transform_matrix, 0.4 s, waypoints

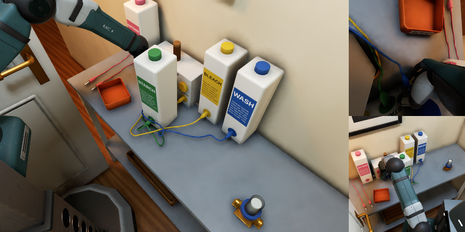R 322 -561 33, -26 -67 -69, 57 47 -67, 14, tips 18 27 106, 17 67 108, 7 45 70. Base. Camera -374 -441 760, 58 -14 -80, -25 -97 -1
matrix: -0.778 0.573 -0.258 0.322 0.570 0.470 -0.674 -0.561 -0.265 -0.672 -0.692 0.033; gripper: 0.014; thumb: 0.018 0.027 0.106; index: 0.017 0.067 0.108; middle: 0.007 0.045 0.070
base: 0.000 0.000 0.000

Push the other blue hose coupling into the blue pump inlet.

matrix: -0.678 0.669 -0.304 0.308 0.660 0.372 -0.653 -0.537 -0.324 -0.644 -0.694 0.033; gripper: 0.007; thumb: 0.018 0.031 0.106; index: 0.018 0.063 0.108; middle: 0.007 0.043 0.074
